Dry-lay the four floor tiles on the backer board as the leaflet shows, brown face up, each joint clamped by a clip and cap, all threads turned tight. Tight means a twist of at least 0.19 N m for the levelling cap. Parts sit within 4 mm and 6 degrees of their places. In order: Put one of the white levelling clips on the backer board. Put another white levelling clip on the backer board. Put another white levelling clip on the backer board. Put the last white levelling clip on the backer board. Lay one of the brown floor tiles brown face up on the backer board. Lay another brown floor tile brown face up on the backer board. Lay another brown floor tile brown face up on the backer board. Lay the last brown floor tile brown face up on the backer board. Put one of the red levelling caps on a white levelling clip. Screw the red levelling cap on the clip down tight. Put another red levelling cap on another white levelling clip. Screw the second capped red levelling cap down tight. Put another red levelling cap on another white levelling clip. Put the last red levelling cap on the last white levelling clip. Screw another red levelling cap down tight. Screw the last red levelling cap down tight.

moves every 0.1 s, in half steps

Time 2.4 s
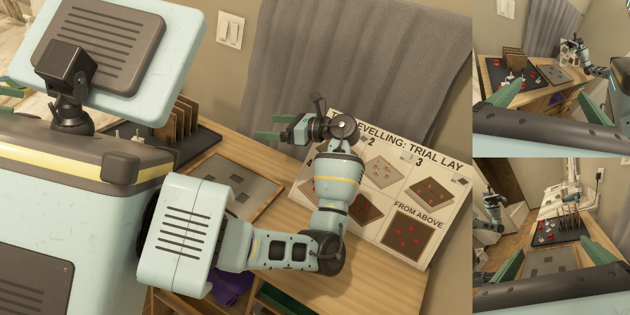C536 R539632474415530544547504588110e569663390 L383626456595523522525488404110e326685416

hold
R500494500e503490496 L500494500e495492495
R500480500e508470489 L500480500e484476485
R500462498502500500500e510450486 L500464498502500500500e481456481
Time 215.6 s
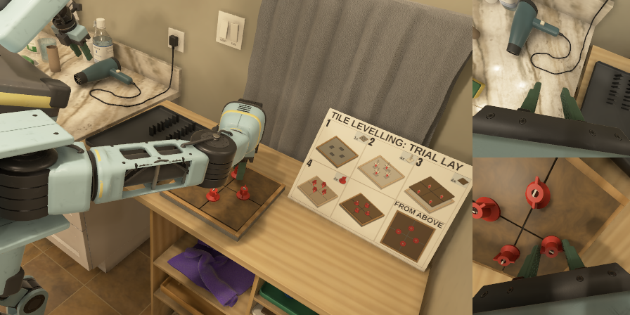C536 R528681479500600500473500596044e503616406 L386640569519591538589500454040e305610521

R500500500500388500500
R500500500500388500500
R500500502500398500460
R500500500500436500460
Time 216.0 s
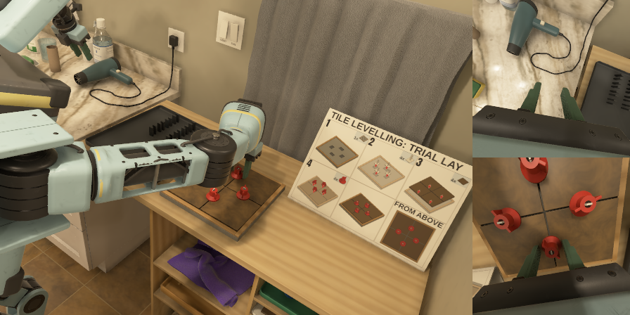C536 R528681479501600500411501546044e503616406 L386640569519591538589500454040e305610521

R500500500500476500460
R500500500500496500470
hold
hold
hold
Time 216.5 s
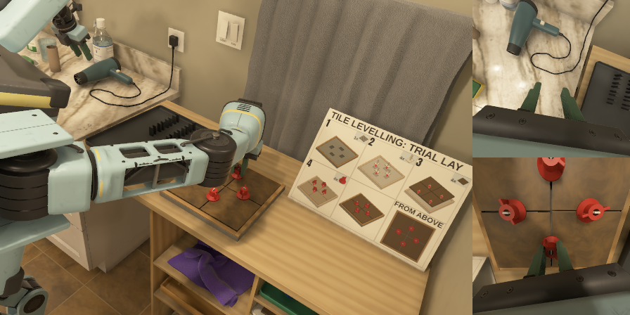C536 R528681479501600500407501536020e503616406 L386640569519591538589500454040e305610521

hold
R500502500500548500500
R500502500500598500500
R500502498500614500500
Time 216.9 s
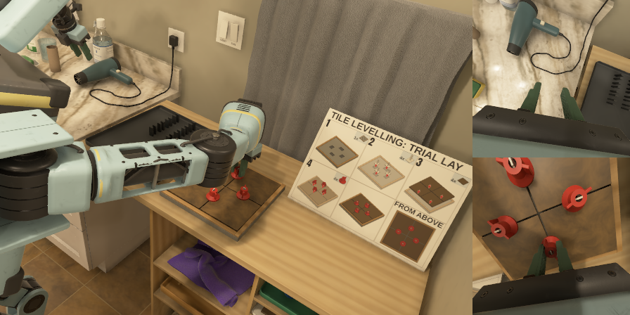C536 R528681479501600500433500574020e503616406 L386640569519591538589500454040e305610521

R500502498500614500500
R500502500500616500500
R500502500500616500500
R500502500500614500500
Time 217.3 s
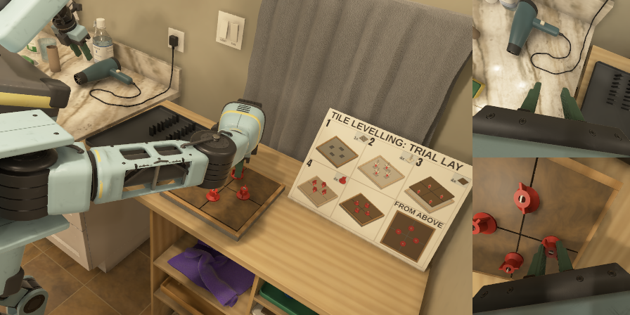C536 R527681479501600500514499599020e503617406 L386640569519591538589500454040e305610521

R500502500500616500500
R500502500500616500500
R500502500500616500500
R500502500500614500500
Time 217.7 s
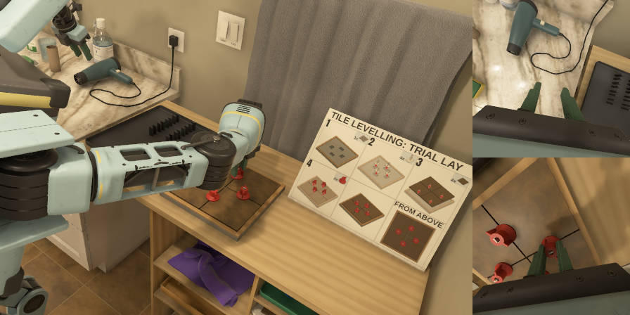C536 R527681479500600501585499553020e503617406 L386640569519591538589500454040e305610521

R500502500500614498500
R500502500500616498500
R500502500500616500500
R500502500500616500500
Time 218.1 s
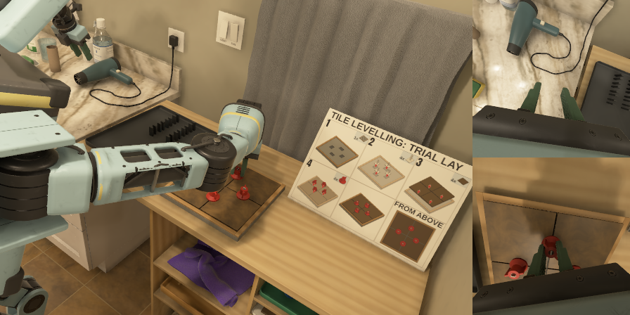C536 R527681479501600501595499469020e503618406 L386640569519591538589500454040e305610521

R500502500500616500500
R500502500500616500500
R500502502500608500500
R500502502500568500500
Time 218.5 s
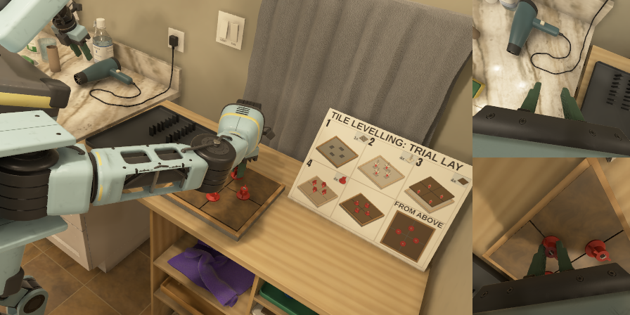C536 R527681479501600501549500413020e502619406 L386640569519591538589500454040e305610521

R500500500500524500500
hold
hold
R500502500500500500524
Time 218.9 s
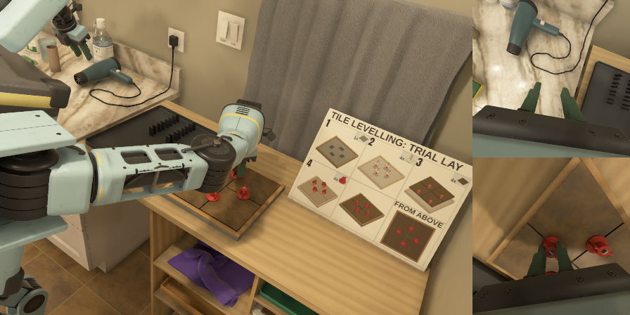C536 R527681479501600501540500408020e503619406 L386640569519591538589500454040e305610521

hold
hold
hold
R500498500500492500500
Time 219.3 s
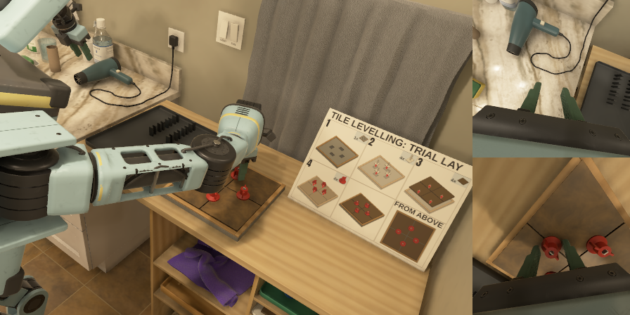C536 R527681479501600501540500408044e502619406 L386640569519591538589500454040e305610521

R500498500500452500500
R500500500500408500500
R500500500500388500500
R500498500500386500500
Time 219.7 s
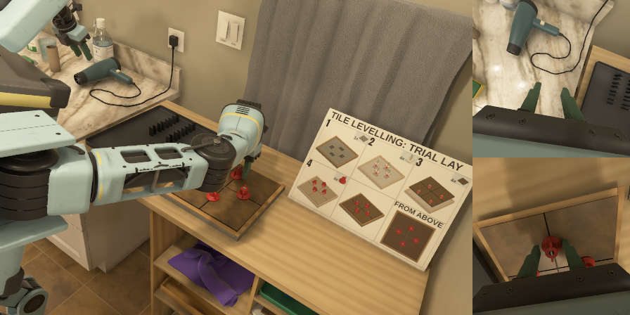C536 R527681479501600501589499454044e503619406 L386640569519591538589500454040e305610521

R500498500500384500500
R500500500500384500500
R500500500500384500500
R500500498500384500500
